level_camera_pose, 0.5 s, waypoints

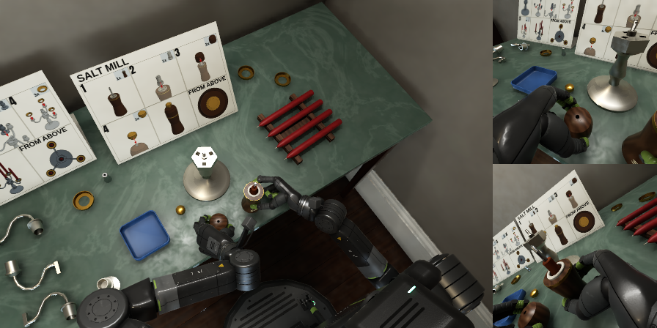R 74 993 351, -93 34 -16, -18 0 98, 38, tips 15 20 124, 23 72 125, 5 73 125, -10 43 56, -22 42 51. L -22 1014 275, 15 82 55, 97 0 -26, 49, tips 15 -14 124, 23 -77 126, 6 -78 126, -10 -43 56, -22 -42 51. Base. Camera 1055, 5 91 41, 100 -6 0
R519748338407534484482500598038t500500500i500500500m500500500r500500500l500500500 L494753319515582555597500474049t500500500i500500500m500500500r500500500l500500500 B500500500

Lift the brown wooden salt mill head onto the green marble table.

R519748338408535483483500598023t503535488i499482495m500484495r501499500 L494757319515582555597500474035t501482497i499508499m500510498
